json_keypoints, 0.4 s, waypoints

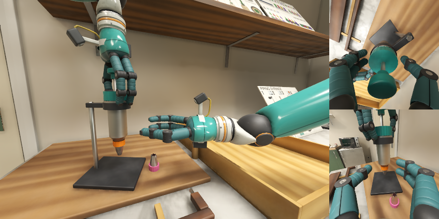R 476 -32 142, 28 96 -1, 96 -28 0, 54, tips 0 -36 146, 12 35 146, -12 35 146. L 501 52 215, -1 -1 -100, 83 55 -1, 75, tips 0 47 145, 12 -45 147, -12 -45 147. Base. Head -10 8. Camera 199 -16 225, 98 -17 -14, -17 -99 0
{"right": {"points": [442.2, -146.7, 143.4, 440.5, -21.1, 142.5, 511.5, -41.9, 142.4], "thumb": [0.0, -36.5, 145.6], "index": [11.5, 34.6, 146.1], "middle": [-11.5, 34.6, 146.0]}, "left": {"points": [501.9, 52.3, 334.5, 540.6, 77.9, 214.1, 461.6, 25.3, 215.0], "thumb": [0.0, 46.6, 145.2], "index": [11.5, -45.4, 146.5], "middle": [-11.5, -45.4, 146.5]}, "base": [0.0, 0.0, 0.000], "head": [-0.173, 0.140]}

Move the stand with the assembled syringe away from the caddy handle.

{"right": {"points": [441.9, -146.7, 143.4, 440.4, -21.1, 142.5, 511.6, -42.2, 142.4], "thumb": [0.0, -37.0, 144.8], "index": [11.5, 34.9, 146.2], "middle": [-11.5, 35.0, 146.1]}, "left": {"points": [502.0, 52.4, 331.1, 540.9, 78.1, 210.6, 461.3, 25.2, 211.5], "thumb": [0.0, 46.9, 145.2], "index": [11.5, -46.3, 146.5], "middle": [-11.5, -45.8, 146.5]}, "head": [-0.172, 0.139]}
